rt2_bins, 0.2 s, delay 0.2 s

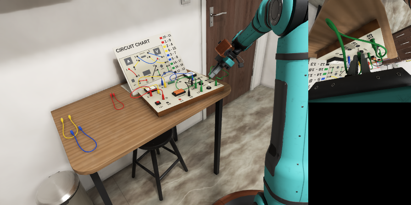R 713 -62 839, 5 71 -70, -100 8 0, 10. Base. Camera -186 347 1298, 85 -7 -52, -17 -97 -15

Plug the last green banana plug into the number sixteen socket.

0 128 128 126 128 128 128 255 128 128 128
